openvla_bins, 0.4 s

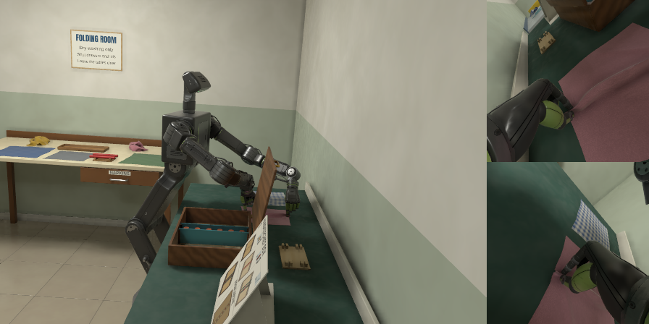R 12 257 2233, 5 98 22, 7 -22 97, 0, tips 14 32 124, 18 45 124, 6 45 63, -10 43 56, -22 42 51. L 233 276 2217, -7 97 22, 7 -22 97, 0, tips 13 -38 123, 17 -51 124, 7 -45 63, -10 -43 56, -22 -41 51. Base. Camera 777, 6 -97 -23

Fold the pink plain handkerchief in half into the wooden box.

126 107 123 128 128 128 0 127 123 130 126 134 131 128 128 128 128 128 128 128 128 128 126 107 124 128 128 127 0 128 128 128 128 128 128 128 128 128 128 128 128 128 128 128 128 128 128
